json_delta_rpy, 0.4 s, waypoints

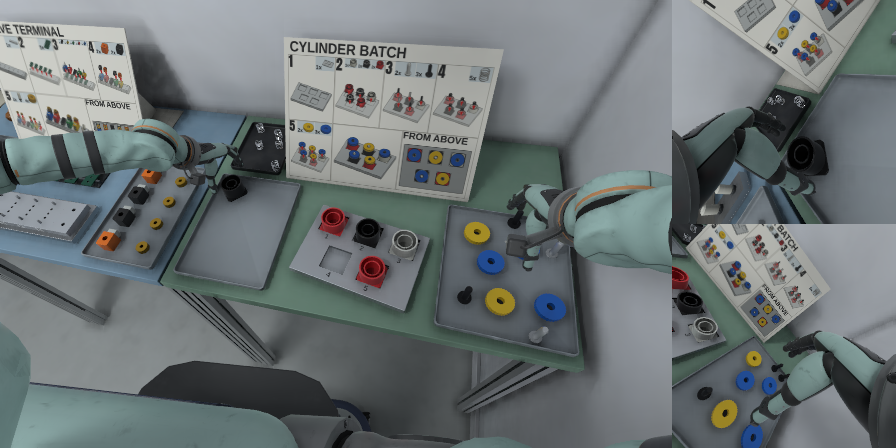R 369 -397 204, 0 0 -100, 100 0 0, 81, tips 13 -10 103, 20 89 104, 5 90 105. L 577 152 59, 0 0 -100, -92 39 0, 76, tips 13 5 104, 18 -83 105, 3 -84 105. Base. Camera 74 -198 661, 54 12 -83, 11 -99 -8

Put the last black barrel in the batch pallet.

{"right": {"position": {"x": 0.1, "y": 0.0, "z": -0.1}, "rotation": {"roll": 0.0, "pitch": -0.1, "yaw": 0.0}, "thumb": {"thumb_x": -0.1, "thumb_y": 0.0, "thumb_z": 0.0}, "index": {"index_x": 0.1, "index_y": 0.1, "index_z": 0.0}, "middle": {"middle_x": -0.4, "middle_y": 0.0, "middle_z": 0.0}}, "left": {"position": {"x": 0.5, "y": -3.2, "z": -21.1}, "grip": 0.59, "thumb": {"thumb_x": 0.1, "thumb_y": -16.4, "thumb_z": 0.2}, "index": {"index_x": 0.0, "index_y": 13.9, "index_z": 0.1}, "middle": {"middle_x": 0.0, "middle_y": 15.2, "middle_z": 0.0}}}
